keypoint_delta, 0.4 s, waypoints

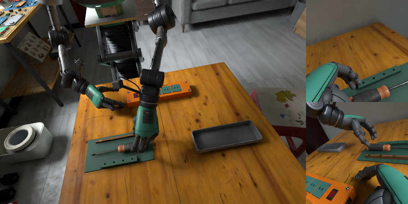R -206 508 463, 77 56 30, 36 0 -93, 89, tips 15 -5 124, 24 99 126, 6 99 125, -10 40 66, -21 39 60. L -114 494 248, -40 91 -4, -13 -1 99, 46, tips 15 -16 124, 24 -77 125, 6 -77 125, -10 -40 66, -22 -39 60. Base. Camera 1237, -8 77 64, 99 10 0

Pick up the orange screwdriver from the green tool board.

R500500500t500500500i500500500m500500500r500500500l500499500 L500505501499500502501499493t500500500i500500500m500500500r501500500l500500500 B500500500
